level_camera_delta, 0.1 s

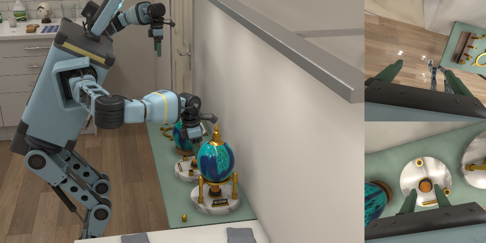R 47 809 1514, 14 99 1, 16 -1 -99, 44. L -132 616 2270, 0 100 0, 17 0 -99, 110. Base. Camera 1694, 0 41 91, 100 1 0

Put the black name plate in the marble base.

R482492517 L500500500 B500500500
